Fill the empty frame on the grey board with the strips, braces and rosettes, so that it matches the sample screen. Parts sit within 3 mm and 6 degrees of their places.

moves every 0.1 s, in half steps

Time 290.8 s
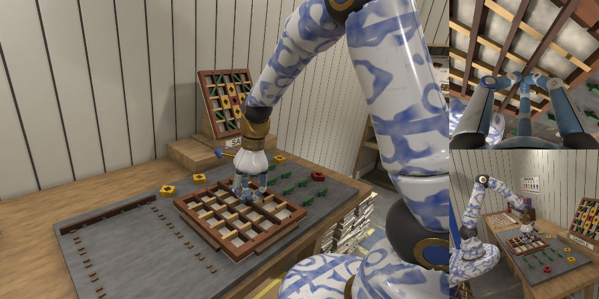C523 R518599401498600498576503565002t500487646i506505644m495505645e543483346

Rt500512494i488492492m513491491
Rt500499500i499500500m501500500
Ri501500500m499500500
Rt500499500i501501500m499501500
Rt500499499i501501499m499501499
Rt500498499i502501499m498501499
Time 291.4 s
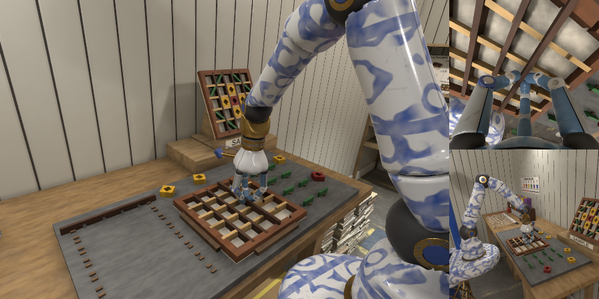C523 R518599401498600498576503565008t500484647i508507645m493507646e543483346

Rt500493499i507503500m491504500
Ri508503501m491503501
Rt500497501i508503502m492503502
Rm495501501
R500492500
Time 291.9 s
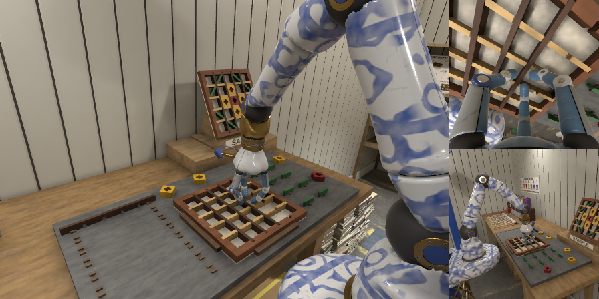C523 R518599401498600498576503565024t500478647i516510646m484510647e543483346

R498480501t500501500
R489472500500494500500t500501500
R471472496500486500500
R453480493500476500500
R438486492500468500500e475508494
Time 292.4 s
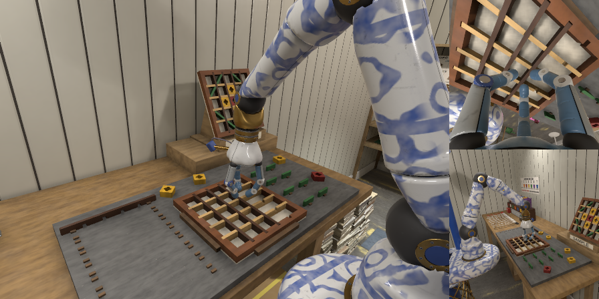C523 R512592400498600498569503573024t500480647i517510646m483510647e543482344

R431492491500466500500
R429496491500464500500
R429498491501464502500
R427498492501464502500
R428498489501464502500
